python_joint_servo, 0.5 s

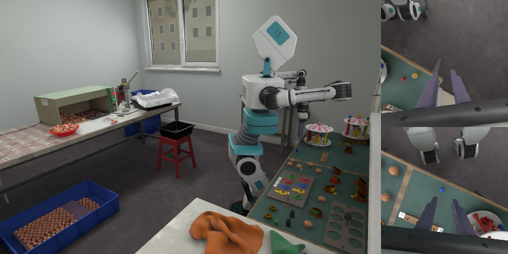R joints 101 22 -107 128 -91 74 -59, 294 -56 867, 2 0 -100, 28 96 0, 35. L joints 94 70 -86 100 -87 98 -145, 439 397 952, 0 0 -100, -10 99 0, 29. Torso joints 335. Base. Camera -317 -1504 1448, -6 94 -33, 100 5 -4
right.servo_j([1.761, 0.384, -1.866, 2.235, -1.589, 1.296, -1.029])
right.gripper.move(0.035)
left.servo_j([1.647, 1.230, -1.506, 1.741, -1.518, 1.705, -2.526])
left.gripper.move(0.029)
torso.move(0.335)
base.move(0.000, 0.000, 0.000)

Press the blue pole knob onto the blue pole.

right.servo_j([1.715, 0.398, -1.905, 2.254, -1.641, 1.268, -0.959])
